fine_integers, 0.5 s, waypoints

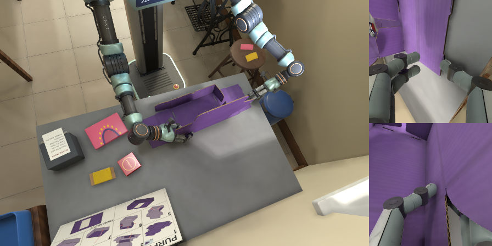R 651 -112 49, 21 87 -45, 93 -3 37, 0, tips 0 2 140, 12 20 146, -12 11 145. L 633 265 30, 4 -76 -65, 2 65 -76, 30, tips 0 23 145, 12 -24 147, -12 -24 147. Base. Camera 832 -322 895, -25 24 -94, 45 89 11
65109,-11206,4892,-14827,-18111,-13003,0,0,162,14001,1152,1998,14551,-1151,1074,14521,63257,26544,3025,10,28066,-13001,2991,0,2326,14484,1152,-2380,14654,-1151,-2370,14660,0,0,0

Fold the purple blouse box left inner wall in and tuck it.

64790,-11209,3386,-14939,-18105,-12681,0,0,2028,12683,1151,-248,13700,-1151,-1102,13485,63273,25091,4190,-19,28083,-13072,2311,0,2528,14549,1152,-2417,14663,-1151,-2344,14672,1,-1,0
